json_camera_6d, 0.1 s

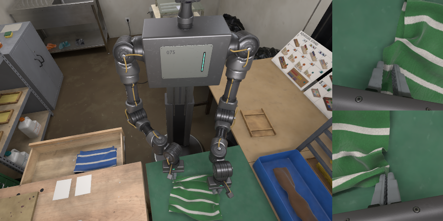R 41 370 988, 4 80 60, -100 4 2, 3. L 266 429 940, 5 77 63, -99 10 -4, 18. Base. Camera 1864, -4 -63 -77
{"right": {"position": [0.041, 0.370, 0.988], "rotation": [0.012, 0.601, -0.799, -0.999, 0.041, 0.015], "gripper": 0.003}, "left": {"position": [0.266, 0.429, 0.940], "rotation": [0.090, 0.628, -0.773, -0.995, 0.097, -0.036], "gripper": 0.018}, "base": [0.000, 0.000, 0.000]}

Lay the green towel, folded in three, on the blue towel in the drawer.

{"right": {"position": [0.041, 0.370, 0.988], "rotation": [0.012, 0.601, -0.799, -0.999, 0.041, 0.015], "gripper": 0.005}, "left": {"position": [0.261, 0.430, 0.940], "rotation": [0.088, 0.628, -0.773, -0.994, 0.103, -0.029], "gripper": 0.012}, "base": [0.000, 0.000, 0.000]}
